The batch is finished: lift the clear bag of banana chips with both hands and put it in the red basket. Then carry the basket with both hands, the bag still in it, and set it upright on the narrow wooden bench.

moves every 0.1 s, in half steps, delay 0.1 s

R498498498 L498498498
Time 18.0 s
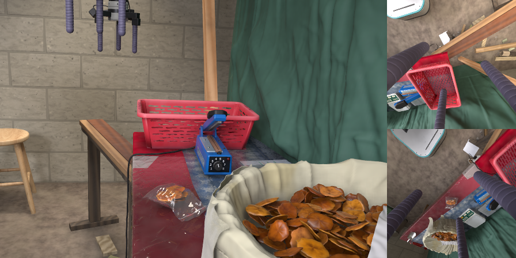C514 R439502490500600500485500599116e394418404 L430519601500600500485500599116e366410541

R509512489500508500500 L501500486500498498500
R524530478500522500500 L507506465500496496494
R541550465500536500500 L511510443499496492500
R552564454500544500500 L516512426499494490496
R558572449502548500500e527526492 L517514418499494490500
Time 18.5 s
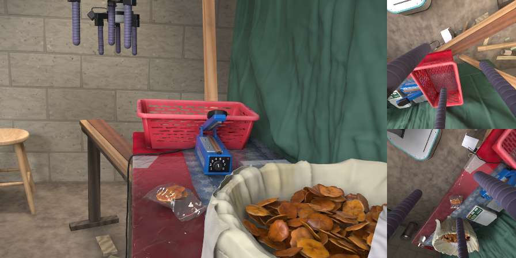C514 R448513483499600500510500599116e398422402 L433522590505600499481502598106e364409535

R560572449502550498500 L517516416499494490496
R558572451500552498500 L517516414499492488500e494502452
R558572451500552498500 L517516416497492488496e493502458
R560572451500550498500 L517518416497494490500e488498477
R560572451500550498500 L519516416497494488495e482492499
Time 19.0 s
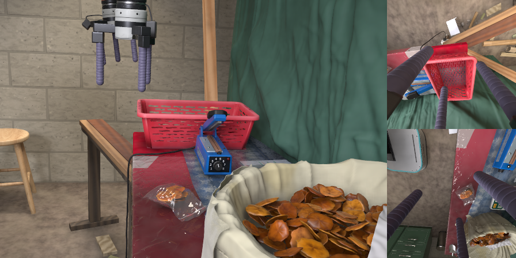C514 R465534469499600500556500583116e406430401 L438527566515599499475504597098e360408523

R560572451500550498500 L519516416497492488500e482490503
R560572453500550498500 L517516418497492488496e488494503
R558574453500550498500 L517516418499494488500e492496503
R556574453500548498500 L519516416499494488496e498500498
R553570458500544498500 L517516416497492490500e504502498
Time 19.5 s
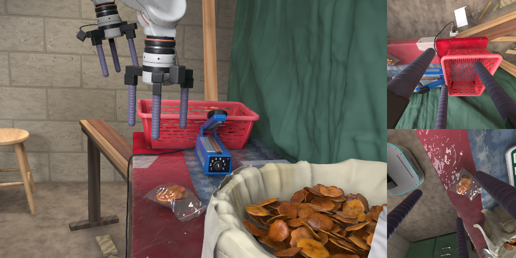C514 R482555455499600500588500547116e415442401 L444532543526597500469508595085e355406521

R545564464500538498500 L517516416497492490496e508504501
R534556473500530498500 L517516418497494488500e509506493
R523548482500520498500 L517516418497494488496e513510483
R509530491500510498500 L515516418497494488500e516512479
R502510498 L517516418497494488500e518514474
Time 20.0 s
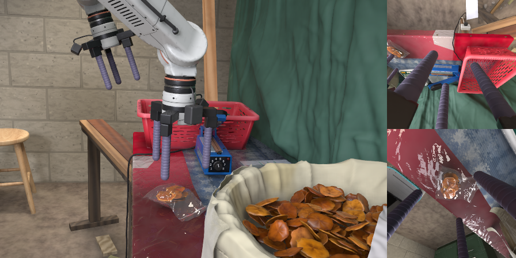C514 R491570448500600500597500523116e421453403 L449537519536593500463513592077e356408517

L511510441497494492500e517510487
R498496502500500500500 L504504476500498496500e515504509
L500498498e514500527
Le513498531
Le512500527
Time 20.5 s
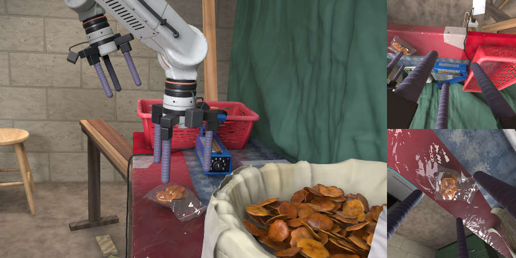C514 R491570448500600500597500523116e421453403 L451539511539592501462515591077e358409518

Le512500525
Le512500525
Le512502527
Le512502527
Le514502527
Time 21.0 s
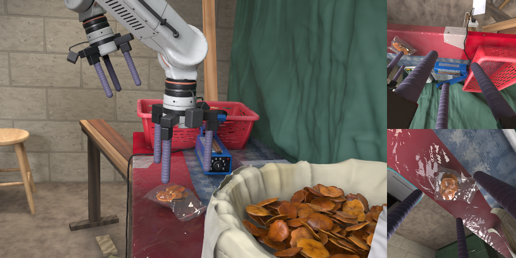C514 R491570448500600500597500523116e421453403 L451539511539592501462515591077e360408525

Le514502527
Le514504529
Le512504529
Le515506531
Le515506533
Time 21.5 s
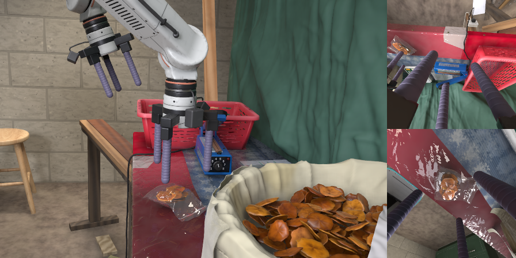C514 R491570448500600500597500523116e421453403 L451539511539592501462515591077e362408532

Le515506533
Le515508537
Le517510539
Le517510541
Le518512543
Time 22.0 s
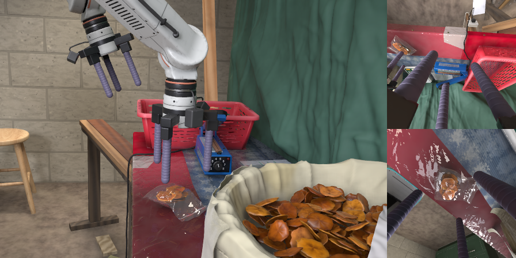C514 R491570448500600500597500523116e421453403 L451539511539592501462515591077e364409542

Le520516547
Le520518551
Le520520551
L498500500500500500496e522524550
L504504476500498496500e524516504
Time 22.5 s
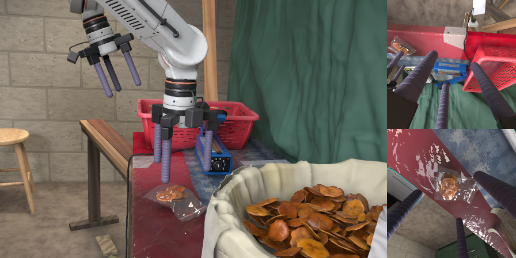C514 R491570448500600500597500523116e421453403 L451539511539592501462515591077e368414555

L513512439497494492492e525504436
L515516418499492490500e524502396
L517516412499494488496e517506386
L517514416499494488500e511510387
L518514420499492488500e512518399
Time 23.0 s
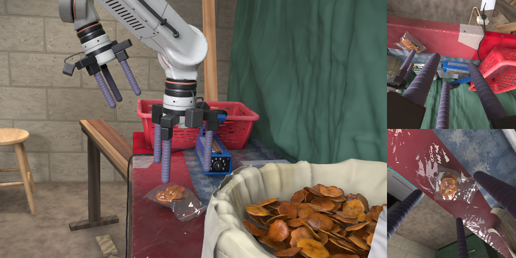C514 R491570448500600500597500523116e421453402 L456543491547588503458520589065e372415529

L510510445497494492500e518520450
L502504480e523516510
Le527514540
Le528514548
Le528518548
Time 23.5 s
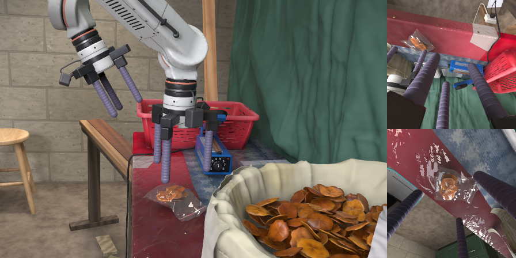C514 R491570448500600500597500523116e421453403 L458545484550587503456522587065e377418529

L498498498500500498496e527520542
L504504472500498494500e531524506
L513512439499494492492e528528456
L518518420499494490500e522530422
L519520416499494488496e522536424
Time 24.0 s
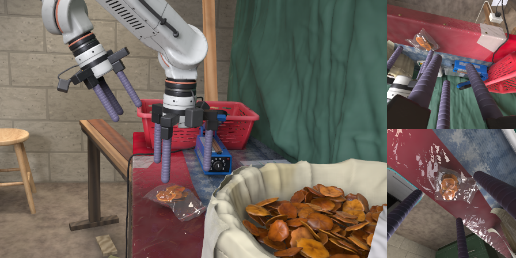C514 R491570448500600500597500523116e421453403 L460548472554584505454525586057e383424524

L520522420499492488500e538554451
L520526424497492488497e554570476
L525530432497494488500e557578481
L527534438497496490500e553582480
L524538450499496492500e549584488
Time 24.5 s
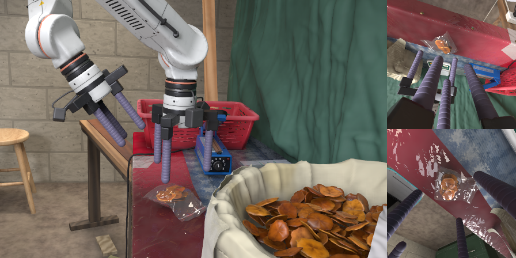C514 R491570448500600500597500523116e421453403 L467556451561579507451530582050e395442514

L523538466500498494500e546584498
L521538482e541576511
L518534495498500496497e533564515
L510520501498500498497e521542510
Le508520505
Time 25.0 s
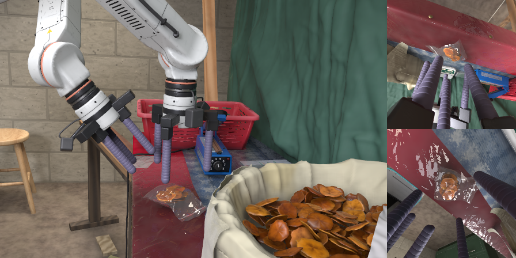C514 R491570448500600500597500523116e421453403 L473566446563577508451532581049e405459516

hold
hold
hold
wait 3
R496496502 L496496502
hold
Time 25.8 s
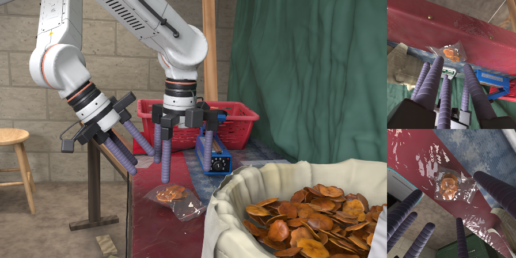C514 R491570448500600500597500523116e421453403 L473566446563577508451532581047e405459516

R496496502
hold
hold
R496514498 L500516502500498498500e512530503
R494532498500498500500 L502536500e521556508
R494548496 L506552500500498500500e525580514
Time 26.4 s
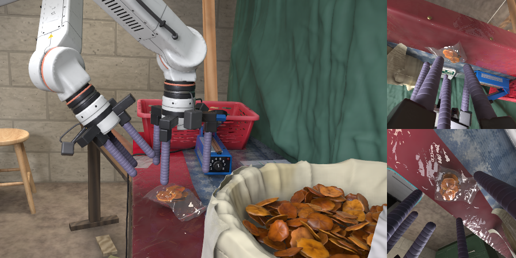C514 R490573448500600500597500523116e422454403 L473570446564576508451532581047e407465517

R496552496500498500500 L510556499e526594518
R496548498 L512552501500498498500e519588514
R496540500 L514542503e511572513
R496530500 L512532503e507558511
R496522500500498498486 L512522505500500500493e505546508
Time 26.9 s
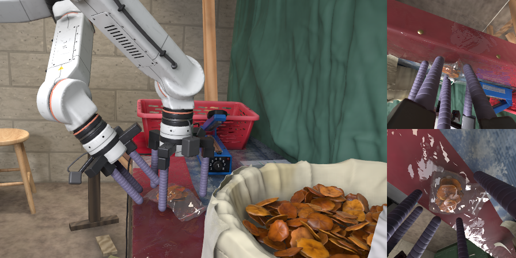C514 R490586447499600500597501524116e425462404 L477583446564576510450532580047e411485521

R496512502 L510512503
L508504501
R498496500 L504500502
R498496500
hold
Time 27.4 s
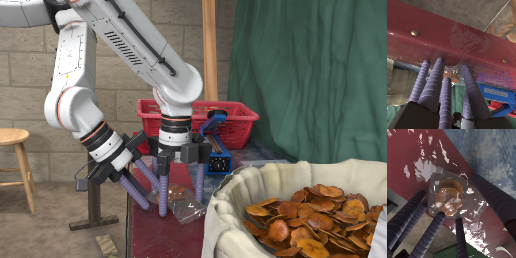C514 R490588447500600500597500525102e425462404 L479585446564576510450532580040e411488521

R498498502500502500476 L498496502500500500490
L498496502500500500490
L498498500500500500495
hold
hold
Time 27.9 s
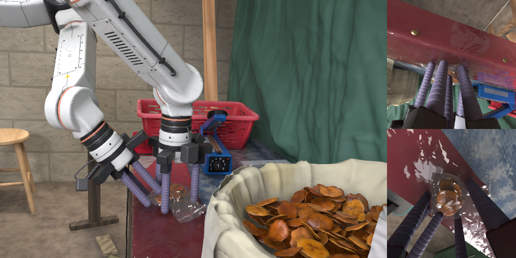C514 R490588447500600500597500524078e425463404 L479585446564576510449532580025e411488521

L498498502
hold
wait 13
Re503518490
Re504528478
Re504532472
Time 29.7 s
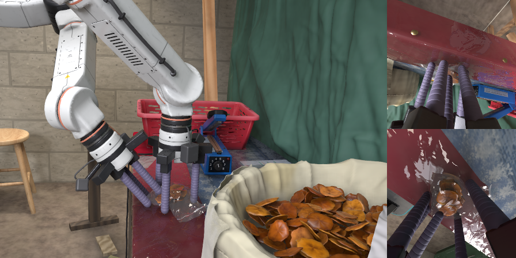C514 R490588447500600500597500524078e425465401 L479585446564576510449532580025e411488521

Re504534472
Re504536474
Re502534476
Re502536478
Re502540478
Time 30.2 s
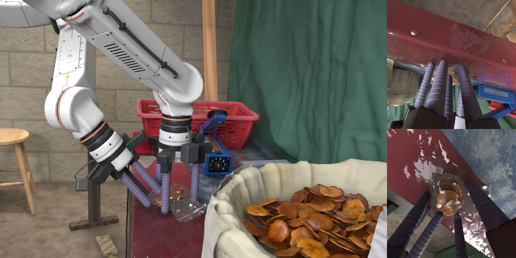C514 R490588447500600500597500524078e425472393 L479585446564576510449532580025e411488521

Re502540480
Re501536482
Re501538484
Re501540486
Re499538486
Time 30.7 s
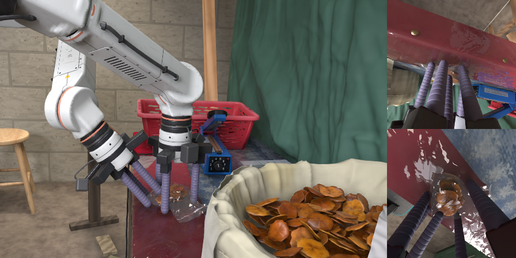C514 R490588447500600500597500524078e425482386 L479585446564576510450532580025e411488521

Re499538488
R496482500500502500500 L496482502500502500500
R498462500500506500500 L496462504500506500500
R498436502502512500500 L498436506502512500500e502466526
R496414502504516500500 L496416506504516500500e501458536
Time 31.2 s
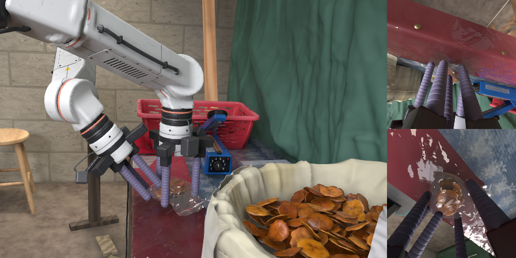C514 R490581447500600501598500519080e423482382 L479578446564576507454531583026e412483525

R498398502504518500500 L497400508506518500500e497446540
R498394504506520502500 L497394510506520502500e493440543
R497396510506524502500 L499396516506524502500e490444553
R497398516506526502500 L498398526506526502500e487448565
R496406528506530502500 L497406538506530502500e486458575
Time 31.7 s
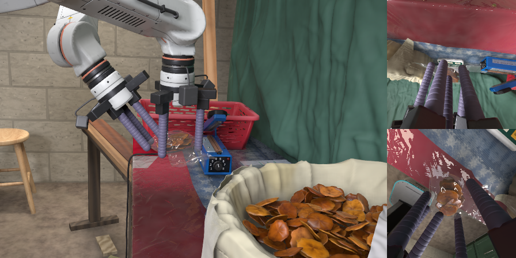C514 R489552449501600507600499498081e419470378 L479550450564577498473526593028e409466540

R495416539508532501500 L498414550508532501500e483468586
R494430549508534501500 L497430560508534501500e479480592
R492444555508534501500 L497444566508534501500e476490594
R495458563508534501500 L500458570510534501500e474502594
R493468565510534501500 L500468576510534501500e472512595
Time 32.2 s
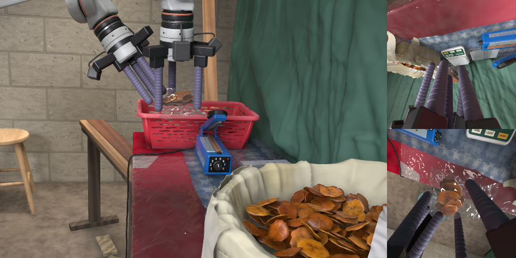C514 R489535462503599514594502466078e419464382 L479532467561578484504518598025e403460566

R492480569510534501500 L498478578508536501500e469522593
R492488573508534501500 L497484583508536501500e465524587
R492492577508536499500 L499490584510534501500e464528579
R492494577510536499500 L501494586510534501500e464534573
R492496577510534499500 L501496586508536501500e463536567
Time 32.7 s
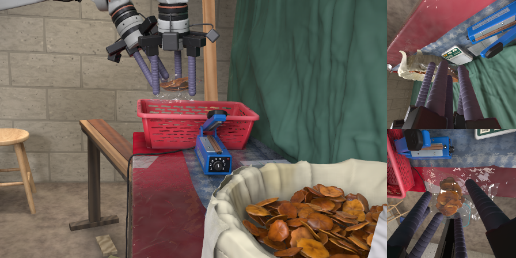C514 R487531483508597521577507437078e423465391 L479528490552580471536510593025e393466590

R492500577508534501500 L501496584508536501500e465536559
R492502579510534501500 L501502586510534501500e466534551
R493506581510536499500 L501502586510534501500e469534543
R491508581510536499500 L501506586510536501500e473536536
R491508581510534499500 L503506586510536501500e478532528
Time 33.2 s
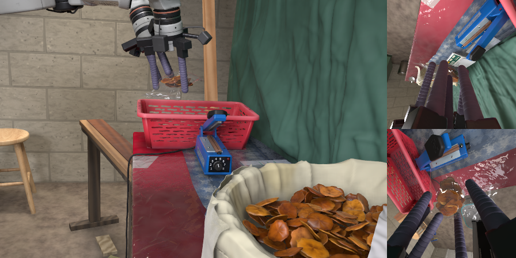C514 R486533505515596525552514416078e427467404 L481528514540584462565503576025e382475605

R493510583510534501500 L503508586510536501500e486530519
R493512583508536501500 L503512586510536501500e489530515
R491516583508536499500 L503514586508534501500
R491518585510534499500 L501514588510534501500
R491520585510534499500 L501516586510536501500
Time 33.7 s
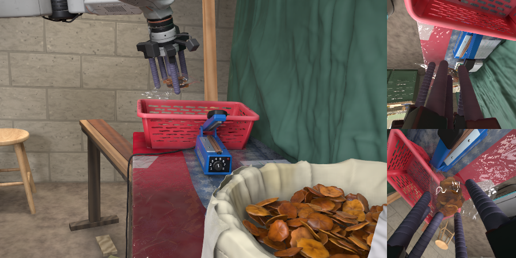C514 R484538530523594526521521405078e428470423 L482532539526587459587498550025e378481610

R493520585510536499500 L503516586510536501500e508520495
R493520585510536499500 L503518586510534501500e515522491
R491520585510534499500 L503518584510534501500
R492518579510532499500 L502516576510532499500
R494516571508528499500 L502514568508528499500
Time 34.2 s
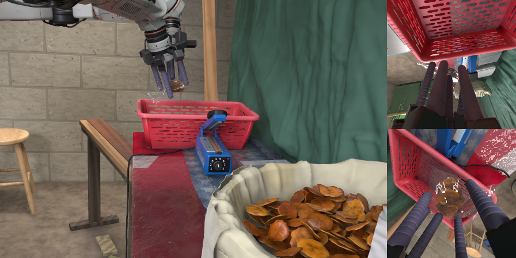C514 R483544554531592525489529405078e425476447 L483538563511591460598496518025e380485609

R493512559508524499500 L501512556508524501500
R494510547506520500500 L500510546508520501500
R496506528504514500500 L500504526504512500500
L499500510502504500500
hold
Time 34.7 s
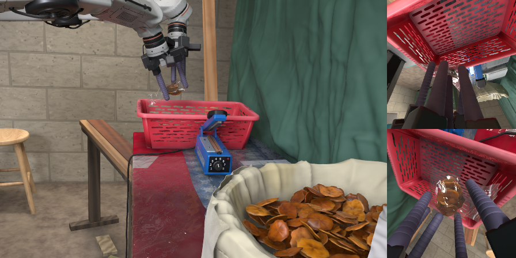C514 R482547566534591523474533409078e420479460 L484540574505592462600496503025e382485606

hold
hold
hold
L498498498
R498498494 L498496494
L498496494
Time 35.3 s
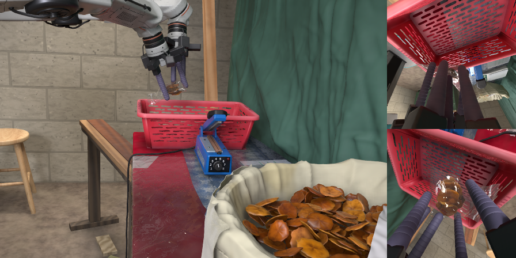C514 R482547565534591523475533409078e420479460 L484540574505593462600496503025e382485606

hold
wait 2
L498498498
hold
hold
R497510508 L497510510e508516495
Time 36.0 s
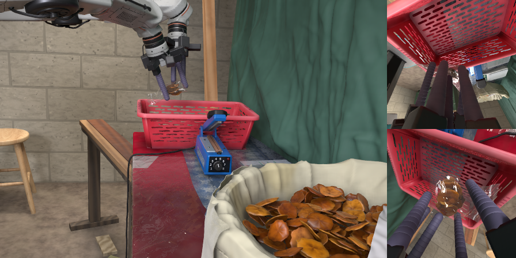C514 R482547565534591523475533409078e421479460 L484540574505593462600496503025e383485606

R496528524 L496528526e506526498
R496552528 L496554530
R496572520 L498572520
R497578508 L497578508
R498572500 L498574502
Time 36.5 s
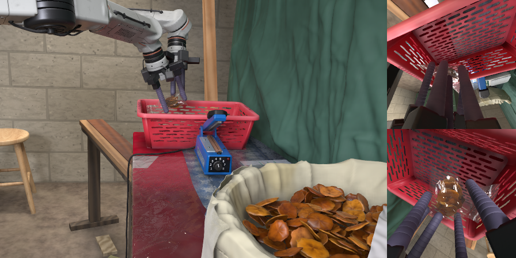C514 R481563571534591523474533409078e417490468 L484556580504592462600497503025e382493607

R498562496 L498562498e505534492
R498552496 L496552498e507534491
R498540498 L498540498
R498530498 L498530500
R498516496 L498516498
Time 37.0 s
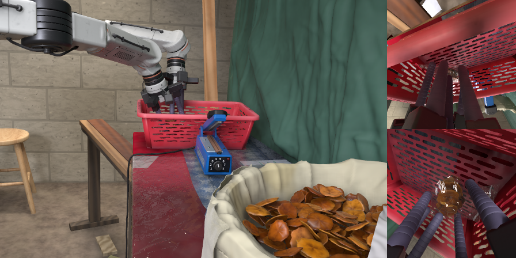C514 R482577571534591523475533409078e415499470 L484571580505593462600496503025e383499606

hold
R498496494
hold
hold
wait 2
R496496496
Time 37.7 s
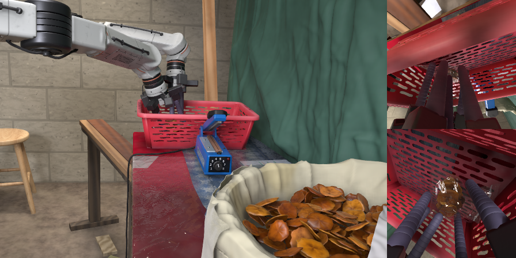C514 R481578571534591523474533409078e415499470 L484572580505593462600496503025e383500606

hold
hold
hold
R498496496500500500526 L498498498500500500519
hold
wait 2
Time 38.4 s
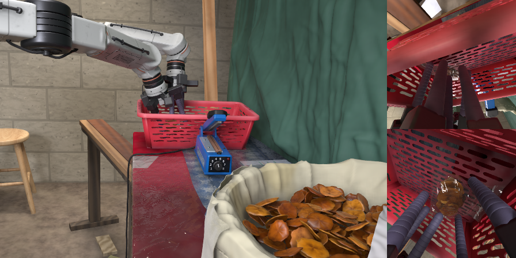C514 R481578571534591523474533409104e415499470 L484572580505593462600496503044e383500606

R496492496 L498490500502498498500
R489474491502498498500 L498468504502494496500
R481454486504498496497 L501444512504488494505
R474434480504496496500 L508426521505478492500
R468422477504494496494 L516424529507470489505e485476515
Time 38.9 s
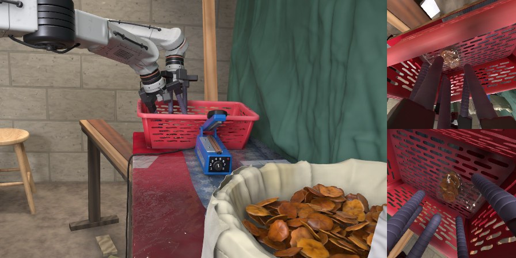C514 R479571569536590525476535409104e420491462 L485564582511593465599493510049e378494610

R468416473506494496500 L525438538509468487500
R469422466507494493492 L533458539509468487505
R474440454509490491500 L535474537507472489500
R478452446511488489491e525482410 L533482535507474489504
R481468435513488487500e522492398 L537488537507472487500
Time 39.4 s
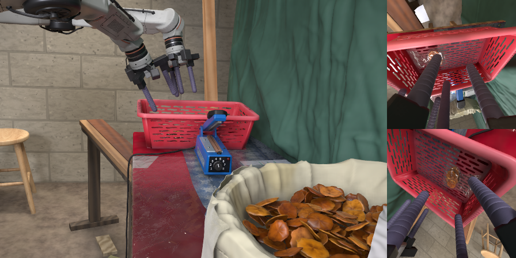C514 R471552560541585534486543411085e427478440 L493551593529593477591481537063e376490612

R484486425515486485494 L539494541507470487504
R488500425517484485500 L542498543509470487500
R492512428515484485495 L539502539509472487503
R495516438513486487500 L535502533507476489500
R494512450511490491500 L526502528505480492500
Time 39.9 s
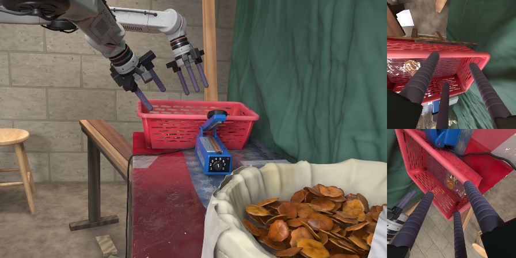C514 R468551541546572552506556417070e430481411 L504551604543590493575469558070e378489610

R495508468505494494500 L516498519504486494500
L504498506
R498498498
hold
hold
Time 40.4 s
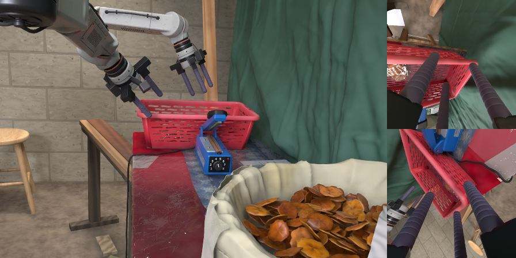C514 R467552536547568556511558420070e430483405 L508551608546589499569465564070e379489609

hold
hold
R500498498 L498496496
hold
L498496496
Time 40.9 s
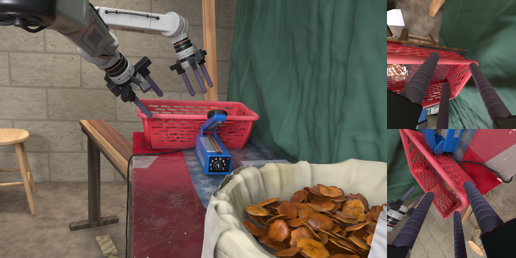C514 R467552536547568556511558419070e430483405 L508551607546589499569465563070e379489609

hold
hold
R509516509502500500500 L508520497
R518536523 L518544497
R525546530 L526558496e535536467
R527542532502500500490 L528554498500500500490e543538460
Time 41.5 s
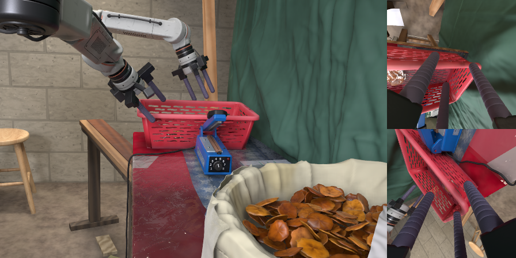C514 R471558540547567557512559420070e430488410 L512560607546589498569465563070e384493605

R522542524 L524546498e537532461
R518538519 L518534497
R509522509 L508516497
R502512500
L498496498502500500500
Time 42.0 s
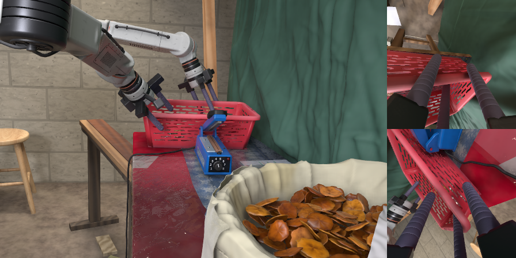C514 R475564545546568557511560421060e431493415 L516568607546589498569466564060e389498600

R498502496498500498463 L498496498502500500460
hold
hold
hold
hold
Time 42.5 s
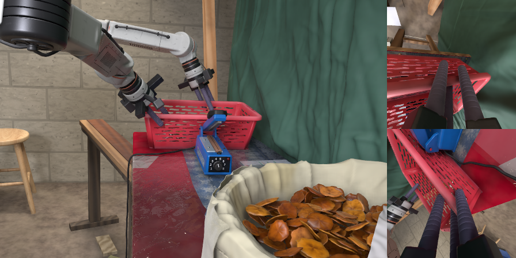C514 R475565545547568557511559420027e431493416 L516568607546589498569465564026e389497600

L496498498502500500494
hold
hold
R498480496 L498478498
R498460496 L498458498
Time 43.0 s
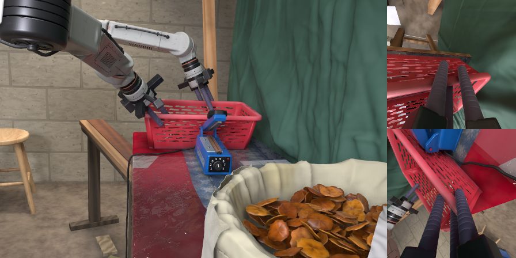C514 R475564545547568557511559420027e431492416 L516567607546589498569466564025e388497600

R498444498 L498444498
R498446496 L496450498
R498466498 L498468498
hold
hold
